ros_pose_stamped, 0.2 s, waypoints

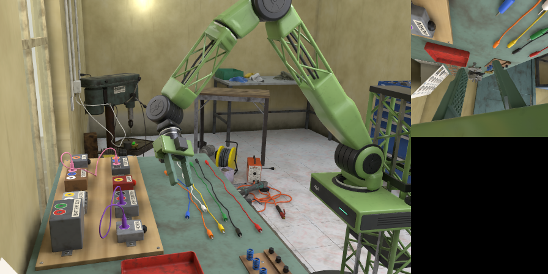R 766 262 968, -14 71 -69, -83 -47 -31, 44. Base. Camera 882 1216 1374, -18 -95 -27, -98 18 2
pose: {position: {x: 0.7656, y: 0.2625, z: 0.9681}, orientation: {x: -0.821, y: 0.413, z: 0.241, w: 0.311}}
gripper: {position: 0.0444}
base: {forward: 0.0000, left: 0.0000, turn_left: 0.000}

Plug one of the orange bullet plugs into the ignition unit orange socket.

pose: {position: {x: 0.7186, y: 0.3213, z: 0.9424}, orientation: {x: -0.725, y: 0.513, z: 0.319, w: 0.330}}
gripper: {position: 0.0442}
base: {forward: 0.0000, left: 0.0004, turn_left: 0.000}
